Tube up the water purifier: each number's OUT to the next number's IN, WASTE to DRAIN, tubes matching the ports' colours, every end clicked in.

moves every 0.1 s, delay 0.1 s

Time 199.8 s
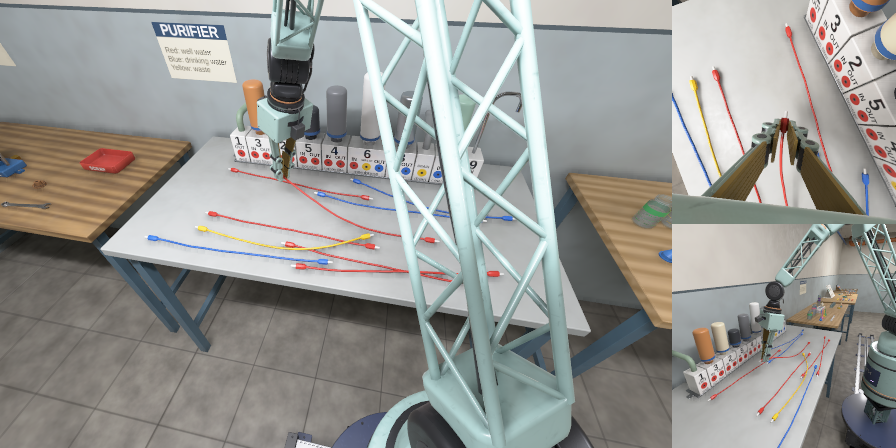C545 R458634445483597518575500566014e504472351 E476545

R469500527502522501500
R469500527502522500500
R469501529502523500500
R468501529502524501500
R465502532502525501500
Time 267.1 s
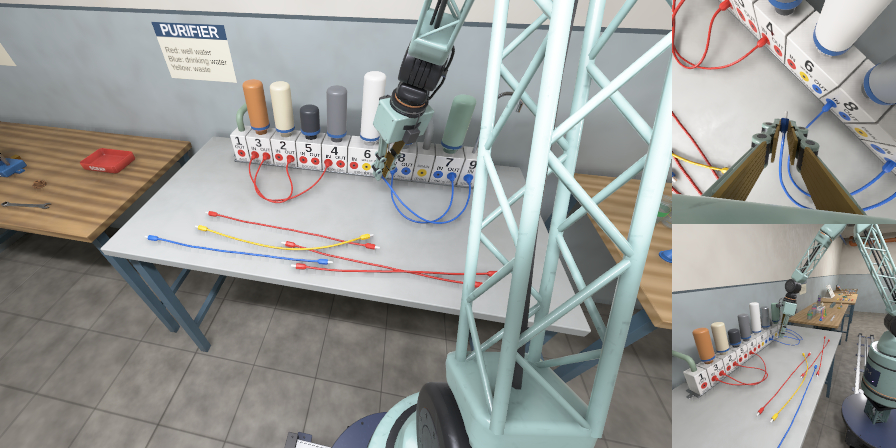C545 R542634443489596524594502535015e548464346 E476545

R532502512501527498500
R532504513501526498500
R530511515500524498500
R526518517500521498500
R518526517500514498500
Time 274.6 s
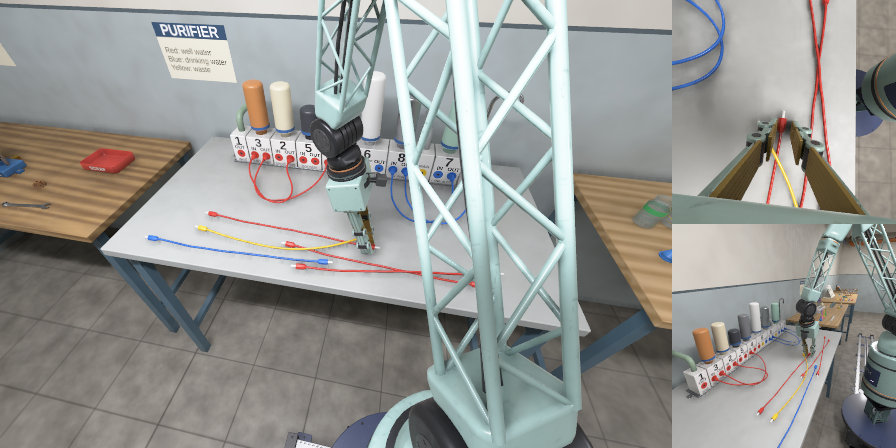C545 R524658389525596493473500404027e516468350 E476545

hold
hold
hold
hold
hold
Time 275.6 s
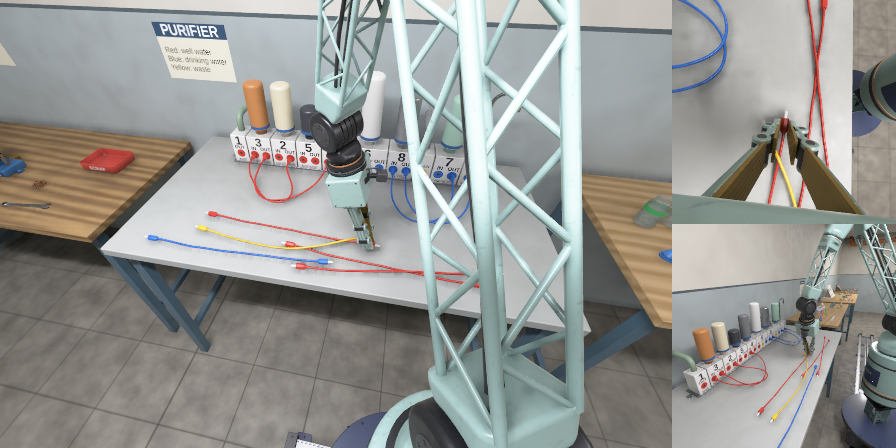C545 R524652389525597494474500403015e519463342 E476545

R497459520499487499500
R495468531499479499500
R495481539499475499500
R495491542501473499500
R494498543502472500500
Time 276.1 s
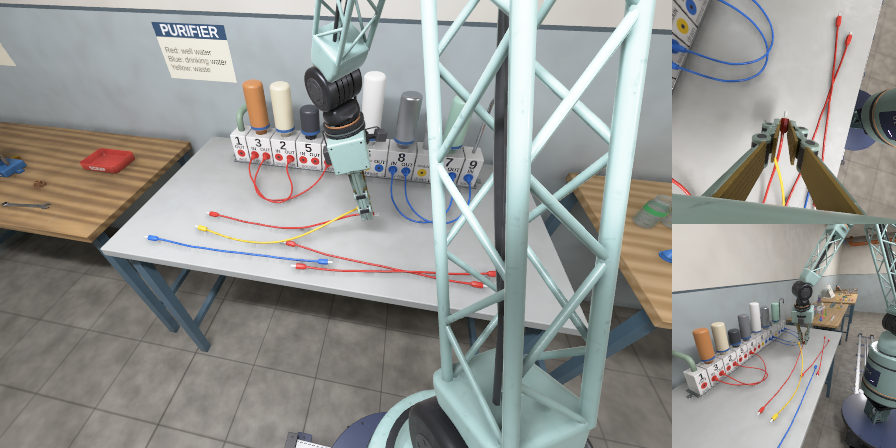C545 R522635404526597500507499400015e521459335 E476545

R494500541502472500500
R494500542502471500500
R494500543502472500500
R495500542502472500500
R495501542502472501500
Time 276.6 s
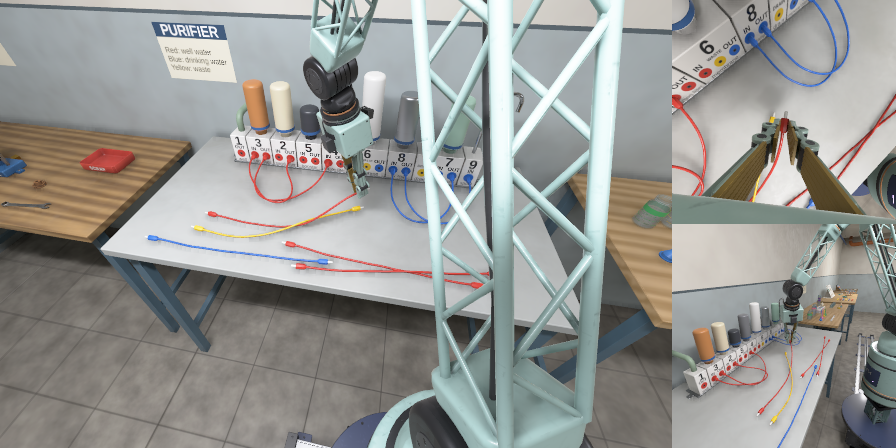C545 R519634426522597513555498417015e521463342 E476545

R495500542502472501500
R496500542502472501500
R496502543502472501500
R496505543502473501500
R497510541502476500500
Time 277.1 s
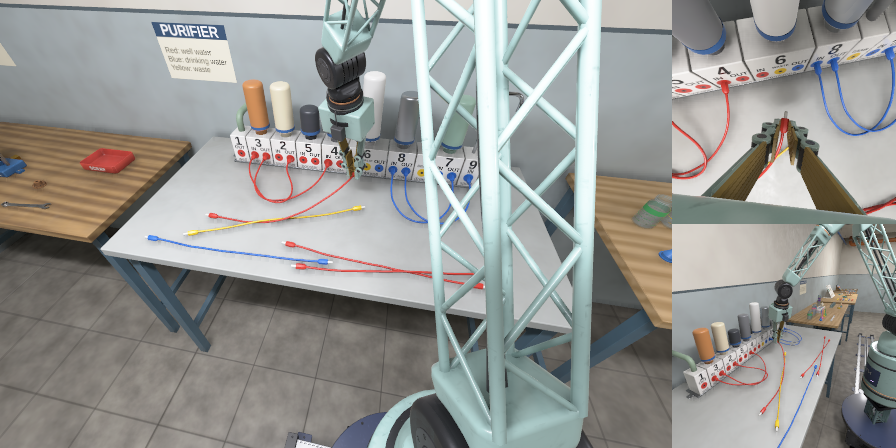C545 R517635448512597522589499455015e524468351 E476545

R498517539502479500500
R500525531502487501500
R503529522502494501500
R503525516
R503517514
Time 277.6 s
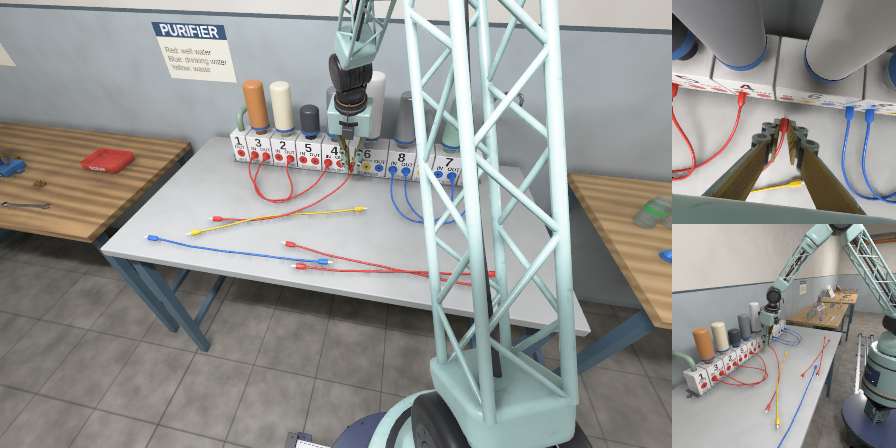C545 R517646465505597524598500480015e526479365 E476545

R502508509
hold
R500500500
R500501500501500500500
hold
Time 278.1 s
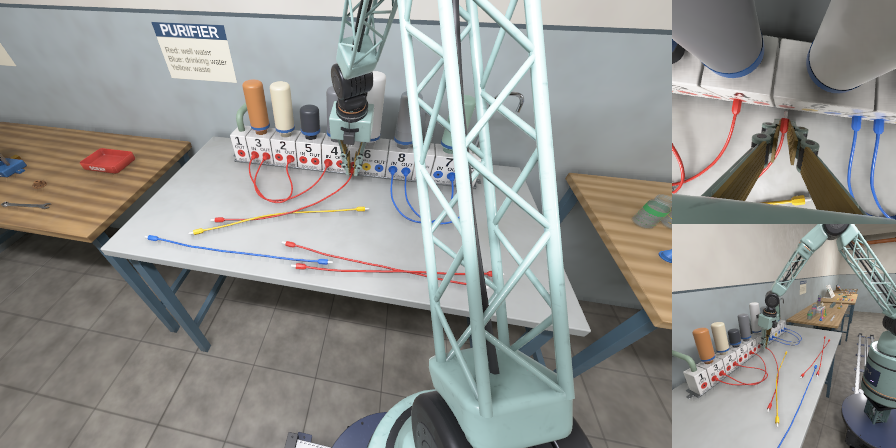C545 R517649468505596526598500480015e526480367 E476545

hold
R501500503499500500500
R502499507
R502500509499500500500
R502500510
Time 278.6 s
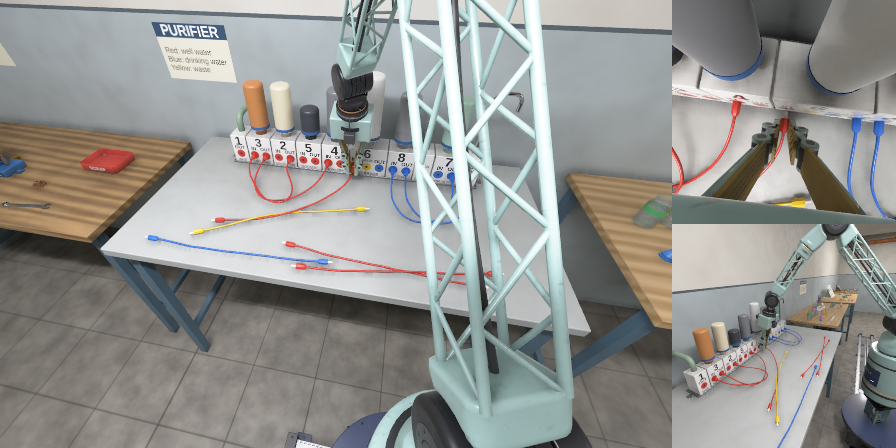C545 R518649470505597525598500480015e526482369 E476545

R502500510
R502500510
R502500512503500500500
R503500514504500499500
R503500515505500499500
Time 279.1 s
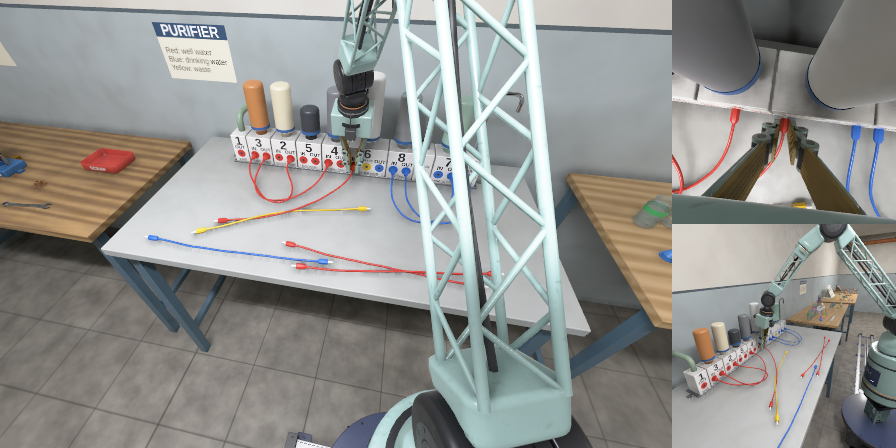C545 R518649473505597524598500480015e527483371 E476545

R503500515
R502499513
hold
R502500509
R501500506503500500500
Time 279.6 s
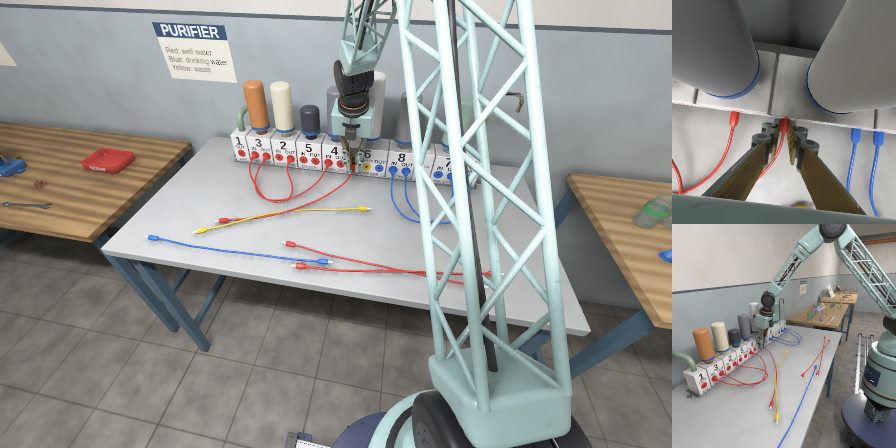C545 R518649474505597524598500480015e527483371 E476545

R500500502501500500500
R500500500
hold
R501499499
hold
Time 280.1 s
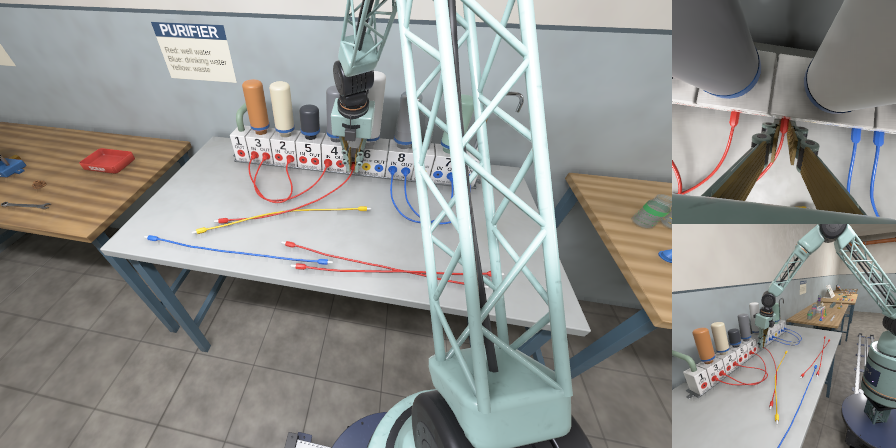C545 R518649474505597525598500480015e527483370 E476545

hold
R501499499499501500512
hold
R500500499500500499500
R500500499
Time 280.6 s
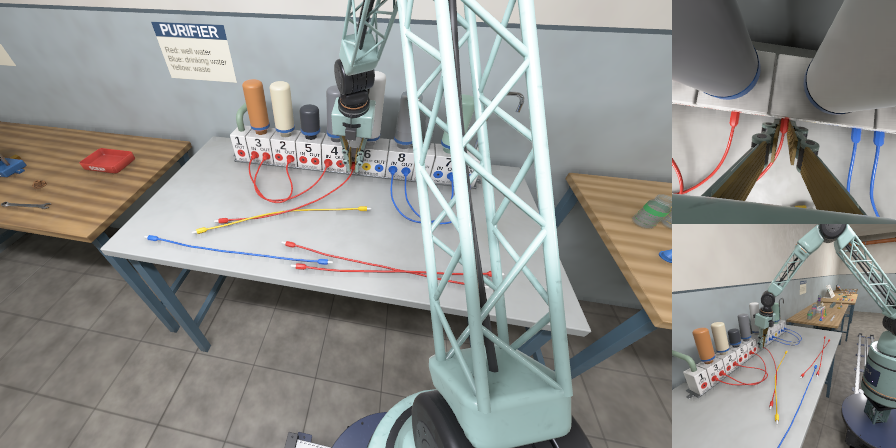C545 R518649473505597524598500480019e527483371 E476545

hold
hold
R500494498
R499484495
R499472488500504500500
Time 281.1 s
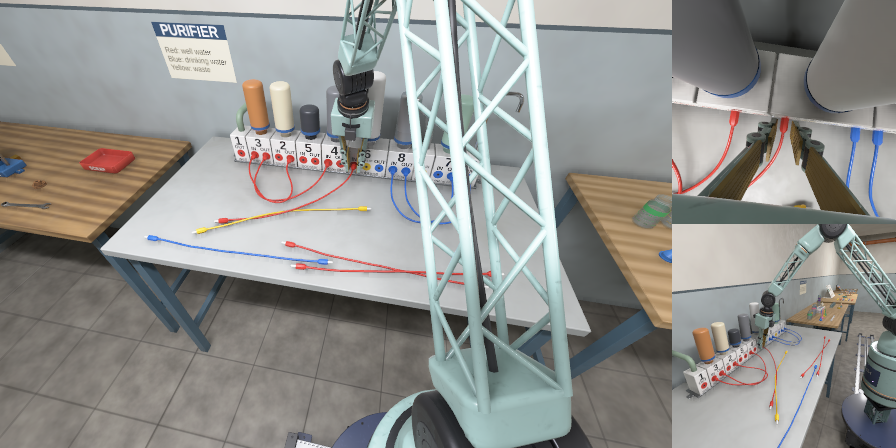C545 R518647473506597525598500480027e527481368 E476545

R499466480500510500500
R500470474500517500500
R501481472499523500500
R502493471499527500500
R503498472499528499500
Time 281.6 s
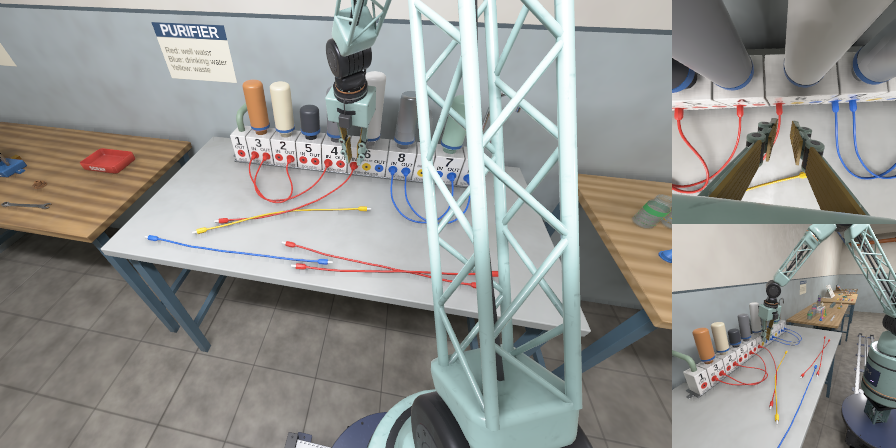C545 R518634461511597523588501453027e525471355 E476545

R504499472499528499500
R504501473498529500500
R504501472498529500500
R504501473499529499500
R503501473499529499500
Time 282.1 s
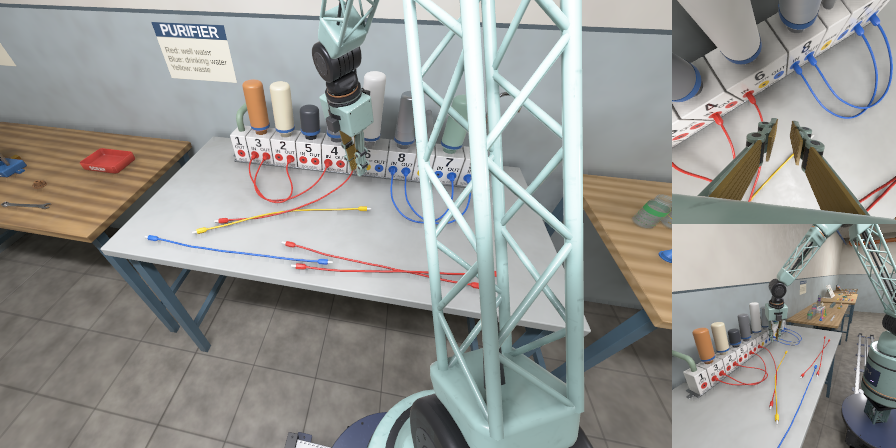C545 R520633445521597514552501414027e521469351 E476545

R503503473498529500500
R504509474498527500500
R504518476498525500500
R503524482499519500500
R502524491499510500500
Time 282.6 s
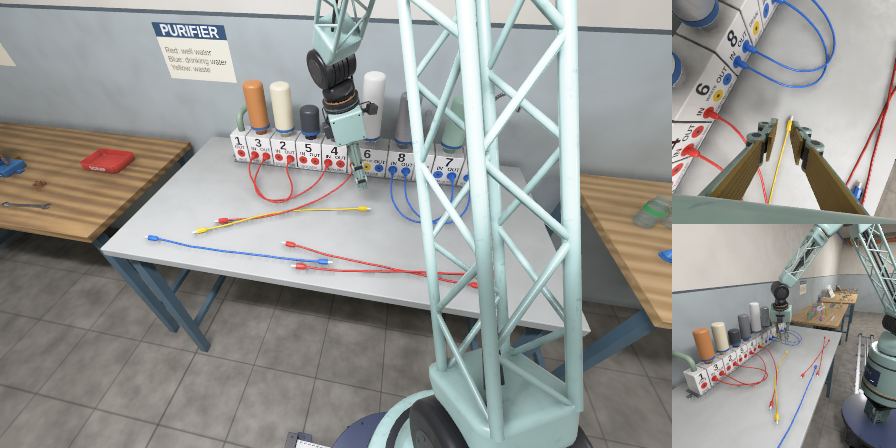C545 R522639432526597502504501400027e520470353 E476545

R500517496
R500509500
hold
hold
hold
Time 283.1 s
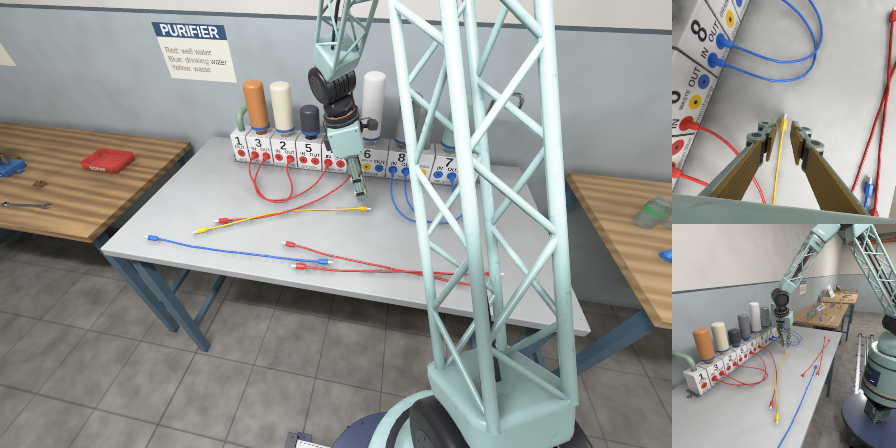C545 R522645430526597500499500400027e519473356 E476545

R500510500500501500500
R500521500
R499527500500502500500
R499525499500502500500
R499520499
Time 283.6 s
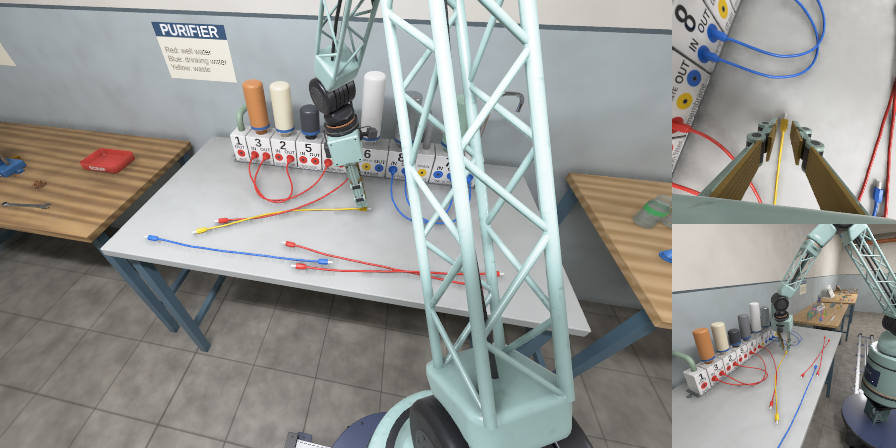C545 R522653430526597499496500400027e518478363 E476545

R500514500
hold
R500502500
hold
R500501500500500500473
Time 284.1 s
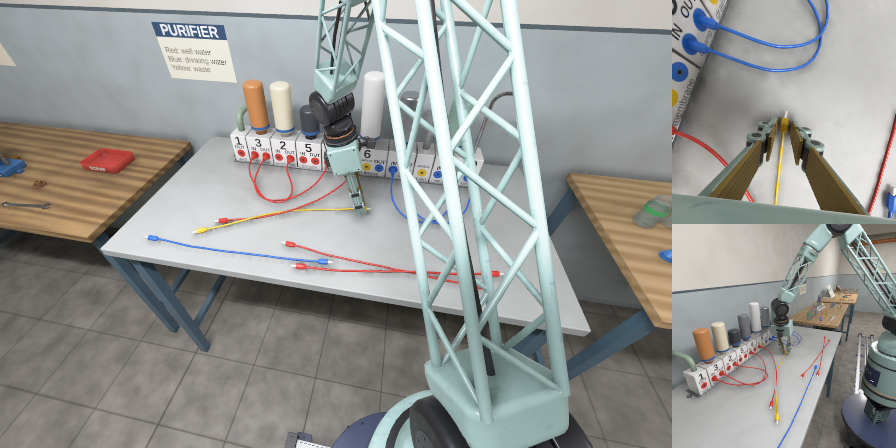C545 R522658430526597499496500400027e517480365 E476545

hold
hold
hold
hold
hold
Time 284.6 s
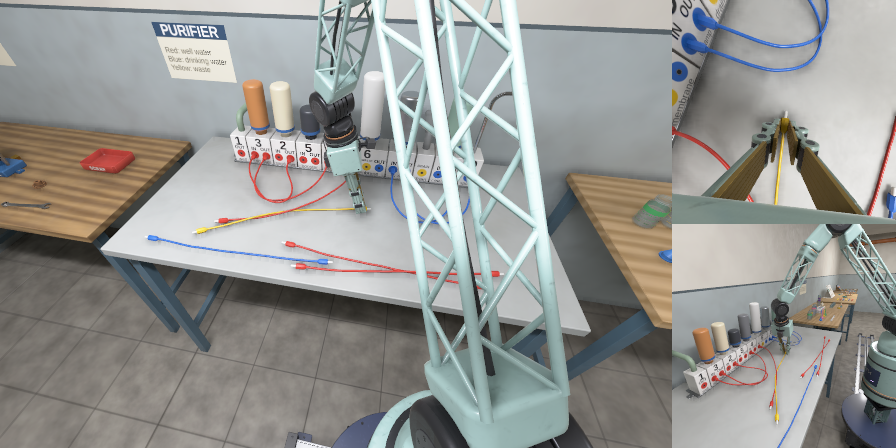C545 R522658430526597499496500400015e517480365 E476545

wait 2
R500489500
R501477500
R503463500500499500500
R507458502500495500500
R516459505499487500500
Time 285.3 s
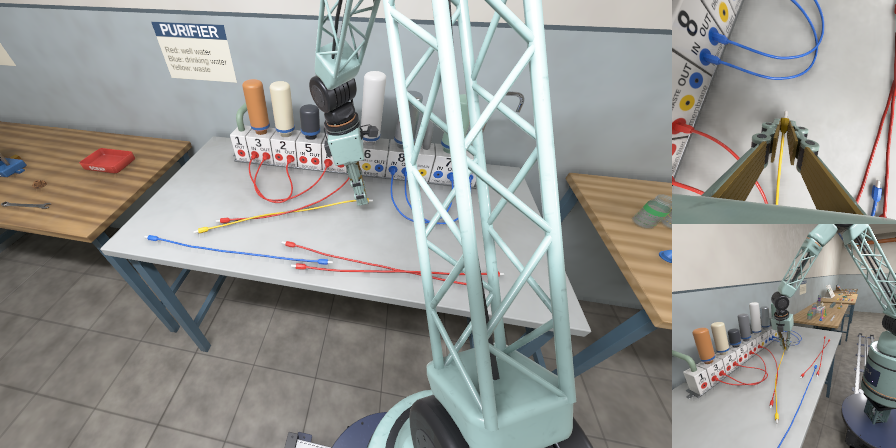C545 R523644430525597500499501400015e520472356 E476545

R527468509499480499500
R534481512499476499500
R535490512500473499500
R535497512501473499500
R535499511502473499500
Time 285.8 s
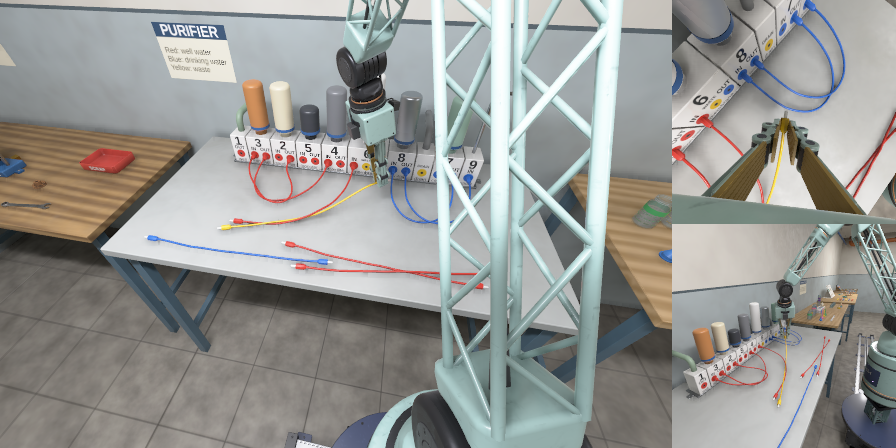C545 R540634436523597510543499410015e532465348 E476545

R536500511501473499500
R536500511501473499500
R534500511501475499500
R531500510501477499500
R528501510501479499500
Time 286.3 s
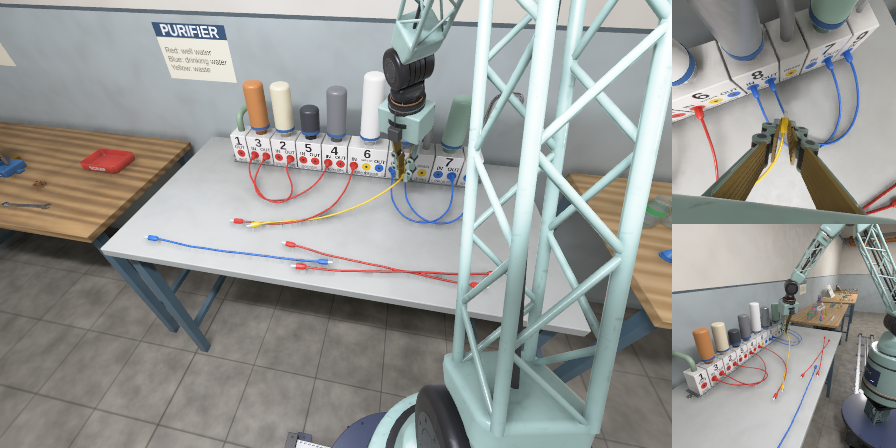C545 R559635442515597521580500441015e545464346 E476545

R527501510501480499500
R526502510500481499500
R525507511500482499500
R525514514500482500500
R521520516501485500500
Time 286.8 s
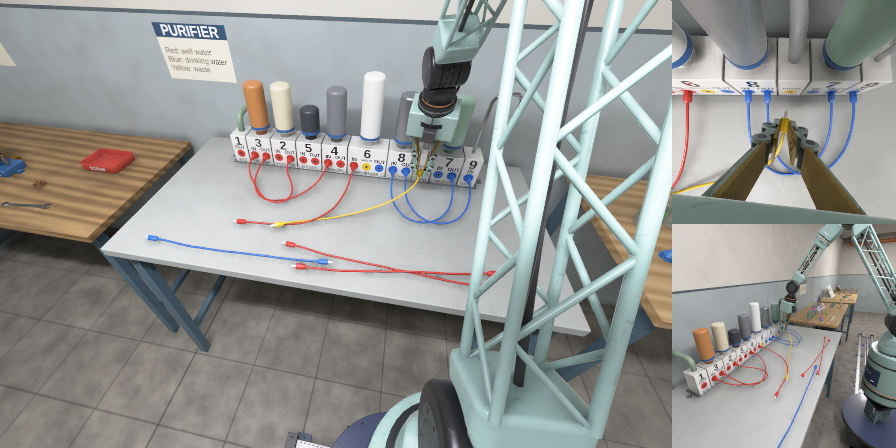C545 R573638448507597524596500473015e556467350 E476545

R513525515501492500500
R505526515
R502520514
R502511511
R501504505
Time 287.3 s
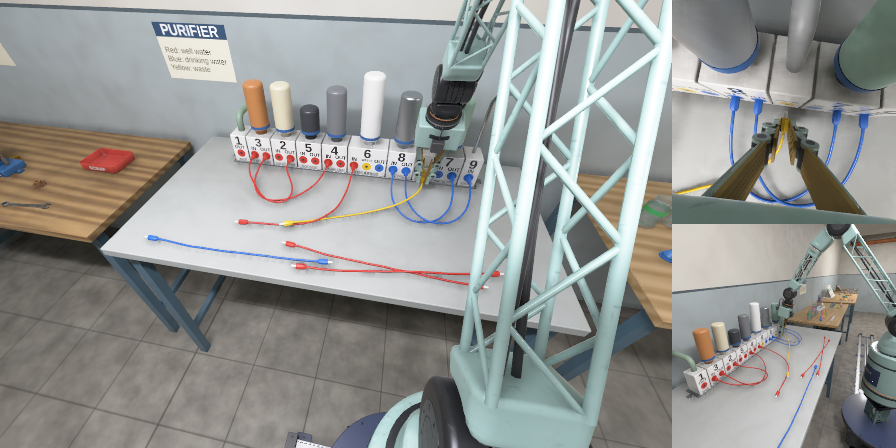C545 R577649455505597525598500480015e560475361 E476545

hold
hold
hold
hold
R501500504
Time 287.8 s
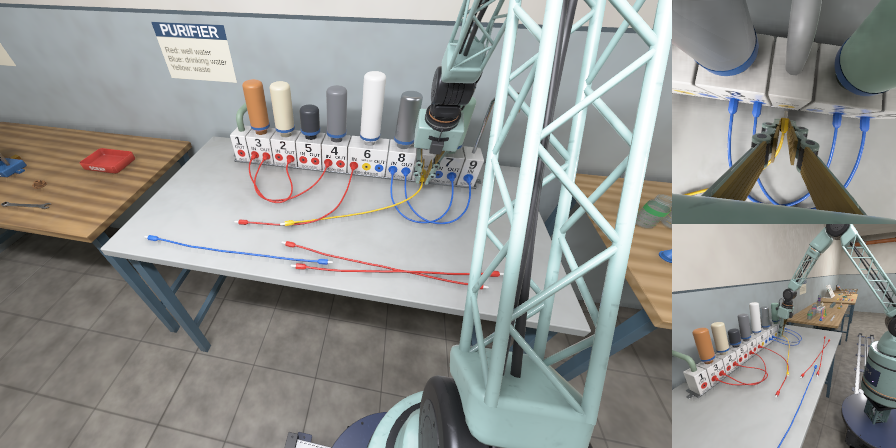C545 R577649455505596526598500480015e560475361 E476545

R501500507
R502500509
R502499509501500499500
R502500509
R502500510502500500500
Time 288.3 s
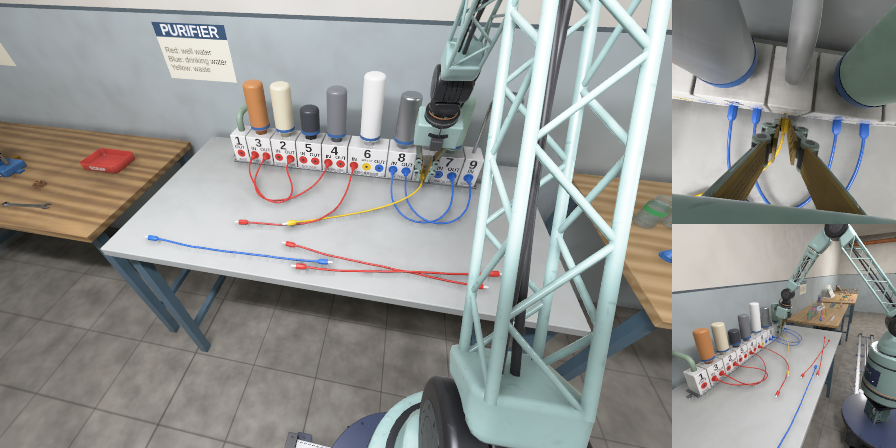C545 R578649459506597525598500480015e561477363 E476545

R503500512503500500500
R503500513504500499500
R503500514504500499500
R503499514505500499500
hold
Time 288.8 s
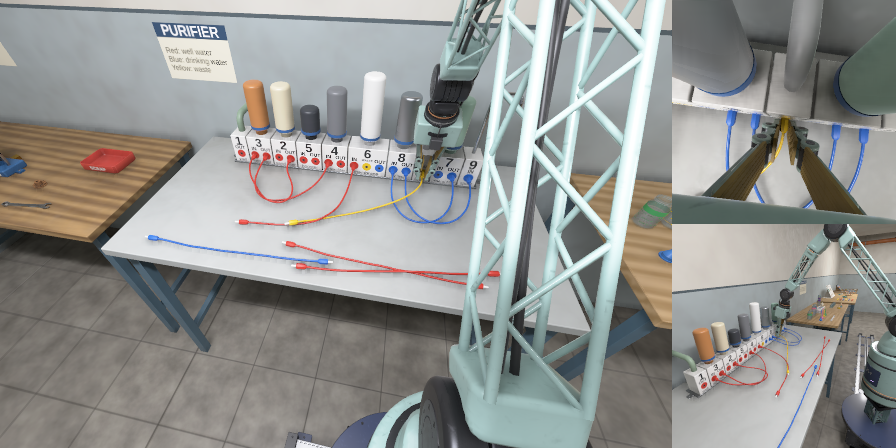C545 R578649461505596526598500480015e561477365 E476545

R503500513
R502500510503500499500
R501500506502500499500
R501500503501500500500
R500500500
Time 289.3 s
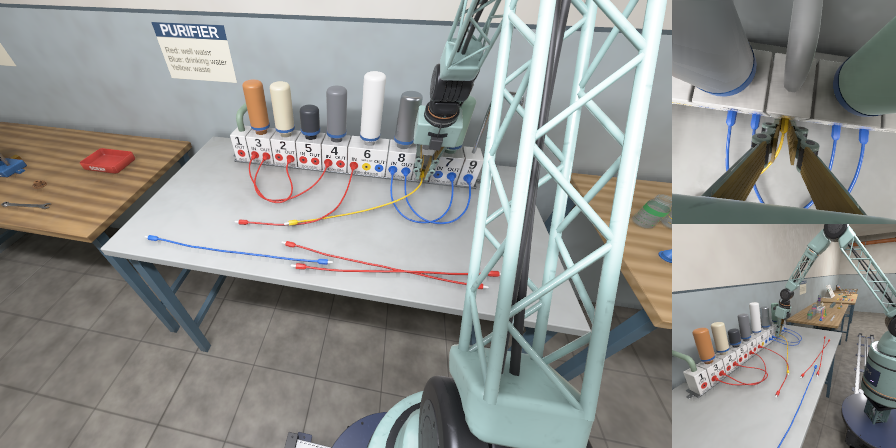C545 R578649461506596526598500480015e561477364 E476545

R500500499501500500500
hold
hold
hold
R500500500500500502512
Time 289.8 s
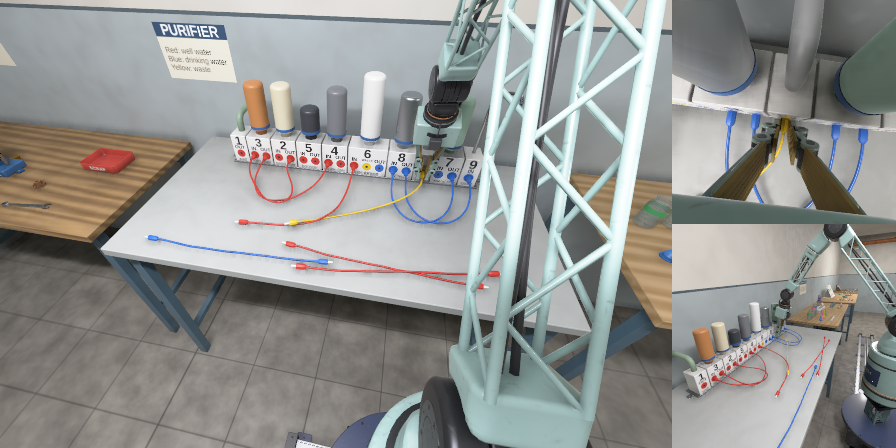C545 R578649461505596527598501480015e561477364 E476545

R501500500499501499500
hold
R500500499
hold
hold
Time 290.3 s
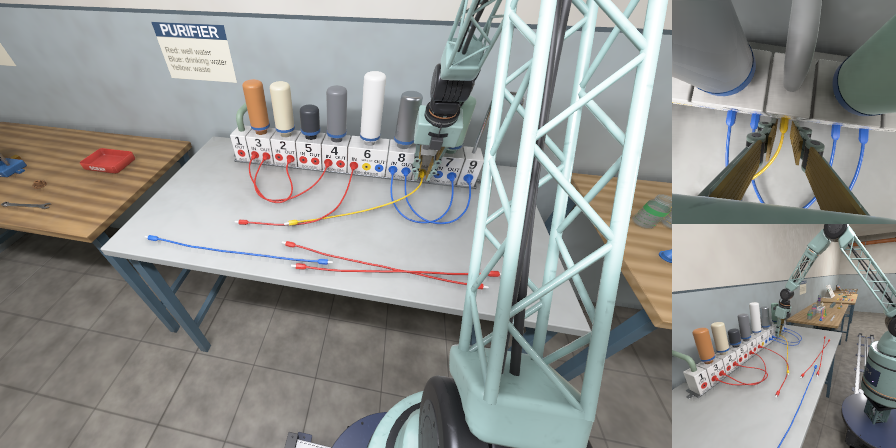C545 R578649461506596526598500480027e561477364 E476545

R500498500
R499490497
R497479493500499500500
R490471488500497500500
R480469485500494500500
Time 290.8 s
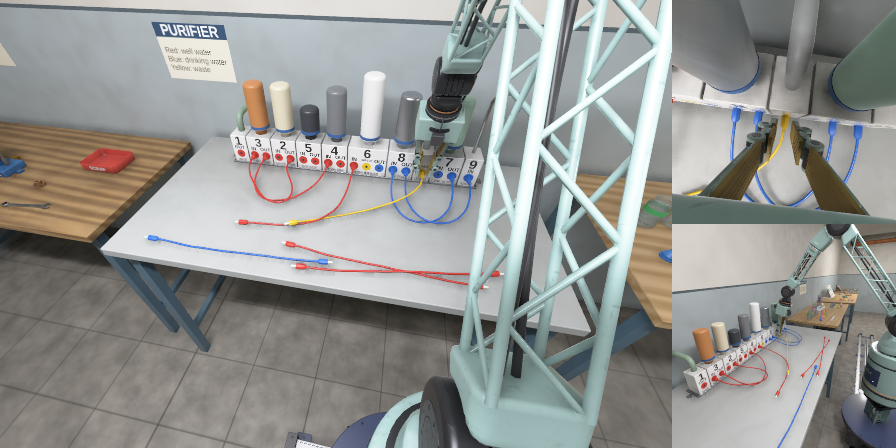C545 R576641458505596527598500482027e559472357 E476545

R467475483500489500500
R456485482499485500500
R449493483499483501500
R446497483499481501500
R445499483499480501500
